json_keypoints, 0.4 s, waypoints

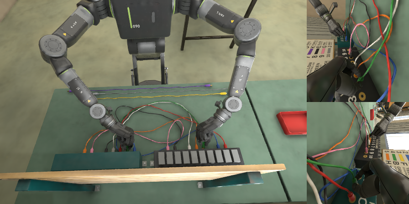R 643 -106 63, 72 2 -70, -1 100 1, 1, tips 15 36 124, 17 58 125, 7 45 63, -11 43 55, -22 42 51. L 640 258 62, 72 -3 -70, 3 100 -2, 0, tips 12 -37 123, 20 -58 125, 7 -45 62, -10 -43 56, -22 -42 51. Base. Camera 832 32 809, -50 -1 -87, 4 100 -3
{"right": {"points": [557.0, -107.5, 146.0, 643.4, -116.0, 62.4, 643.2, -95.3, 62.7], "thumb": [15.4, 35.5, 124.1], "index": [16.9, 57.6, 125.0], "middle": [6.6, 44.9, 62.9], "ring": [-10.6, 43.2, 55.5], "little": [-22.1, 42.1, 50.8]}, "left": {"points": [553.8, 262.4, 145.5, 640.2, 268.3, 61.8, 639.7, 248.4, 62.2], "thumb": [11.7, -37.4, 123.5], "index": [19.6, -58.1, 125.0], "middle": [6.5, -44.7, 62.0], "ring": [-10.0, -43.3, 55.7], "little": [-21.8, -41.8, 50.7]}, "base": [0.0, 0.0, 0.000]}

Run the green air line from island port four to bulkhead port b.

{"right": {"points": [557.7, -107.2, 146.1, 644.2, -115.3, 62.6, 644.0, -95.3, 62.9], "thumb": [16.6, 58.4, 115.0], "index": [20.0, 35.8, 115.0], "middle": [6.6, 44.9, 63.1], "ring": [-10.8, 43.5, 55.1], "little": [-21.7, 42.0, 50.8]}, "left": {"points": [557.1, 263.1, 145.1, 643.5, 269.0, 61.4, 642.9, 248.9, 61.8], "thumb": [17.7, -45.4, 121.5], "index": [17.7, -49.1, 122.0], "middle": [6.5, -44.8, 62.1], "ring": [-10.2, -43.6, 55.6], "little": [-21.4, -41.8, 50.7]}, "base": [0.1, 0.0, 0.000]}
